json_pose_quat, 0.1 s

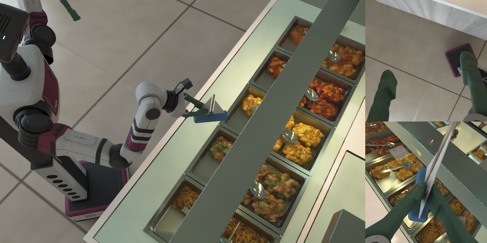R 643 -236 66, 84 -7 -54, -9 -100 0, 0. L 254 288 121, 37 -3 -93, -17 -98 -4, 100. Camera 482 -751 954, 8 48 -87, 98 -19 -1
{"right": {"position": [0.643, -0.236, 0.066], "rotation": [0.020, 0.878, -0.040, 0.477], "gripper": 0.000}, "left": {"position": [0.254, 0.288, 0.121], "rotation": [0.004, -0.978, 0.089, -0.189], "gripper": 0.100}}

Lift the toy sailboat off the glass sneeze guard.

{"right": {"position": [0.643, -0.236, 0.065], "rotation": [0.020, 0.878, -0.041, 0.476], "gripper": 0.029}}
